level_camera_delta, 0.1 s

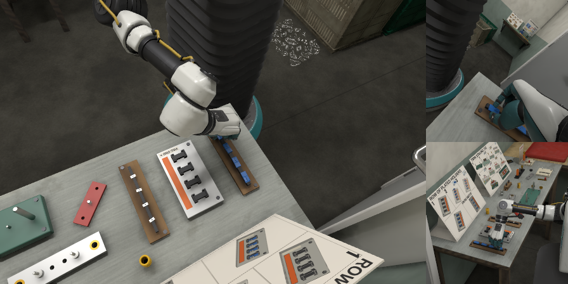R 67 657 382, 5 100 3, 86 -6 50, 3, tips 15 32 124, 16 57 125, 6 44 73, -10 40 65, -21 39 59. Base. Camera 684, 7 88 47, 100 -8 0

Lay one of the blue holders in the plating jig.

R498494498500504500497t501509498i501495498m500500497r500500497l501501497
